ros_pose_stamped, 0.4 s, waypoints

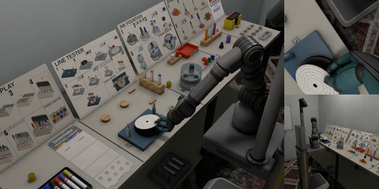R 361 269 915, 93 9 -36, -35 -9 -93, 0, tips 13 36 102, 19 46 104, 4 45 104. Base. Camera -266 1132 1920, 50 -61 -62, -78 -63 -1
pose: {position: {x: 0.3610, y: 0.2689, z: 0.9148}, orientation: {x: -0.625, y: 0.536, z: -0.392, w: 0.411}}
gripper: {position: 0.0000}
thumb: {thumb_x: 0.0129, thumb_y: 0.0365, thumb_z: 0.1024}
index: {index_x: 0.0193, index_y: 0.0465, index_z: 0.1042}
middle: {middle_x: 0.0041, middle_y: 0.0454, middle_z: 0.1037}
base: {forward: 0.0000, left: 0.0000, turn_left: 0.000}

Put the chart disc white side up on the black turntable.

pose: {position: {x: 0.3581, y: 0.2680, z: 0.9010}, orientation: {x: -0.628, y: 0.519, z: -0.406, w: 0.413}}
thumb: {thumb_x: 0.0150, thumb_y: 0.0501, thumb_z: 0.0961}
index: {index_x: 0.0180, index_y: 0.0399, index_z: 0.1018}
middle: {middle_x: 0.0041, middle_y: 0.0379, middle_z: 0.0998}
